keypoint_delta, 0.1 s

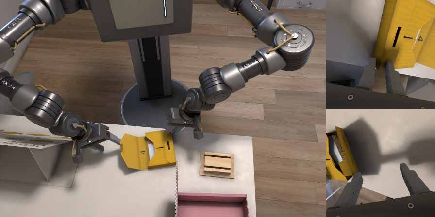R -237 853 367, 43 90 6, -90 43 -12, 70. L -16 868 424, -45 89 -7, -88 -46 -13, 19. Base. Camera 905, -5 86 51, 100 5 0

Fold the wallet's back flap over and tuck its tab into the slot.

R500501499505498501497502500 L499504500506504500499499499
